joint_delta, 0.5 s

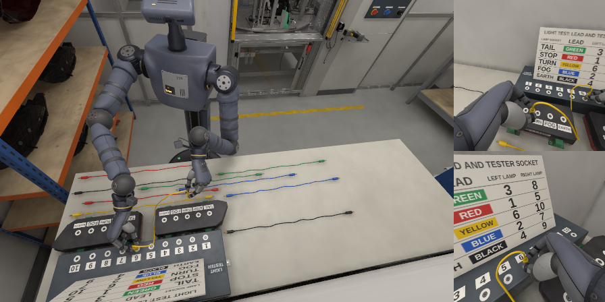R joints 73 2 -84 52 35 -46 106, 748 81 115, 26 56 -79, 91 -42 0, 0, tips 16 37 123, 16 57 125, 7 45 63, -10 43 56, -22 41 51. L joints 19 13 -12 131 -8 -102 78, 530 211 185, 49 -35 -80, -57 -82 0, 1, tips 14 -36 124, 16 -59 126, 7 -45 63, -11 -43 56, -22 -42 51. Torso joints 741. Base. Camera 836 398 908, -60 -11 -79, -26 96 6

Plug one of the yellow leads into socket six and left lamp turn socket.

R490483481459507528500501t504532483i507466481m500500500r500500500l500500500 L501498504493505506501499t501492498i501508498m500500499r500500500l501501500 B500500500
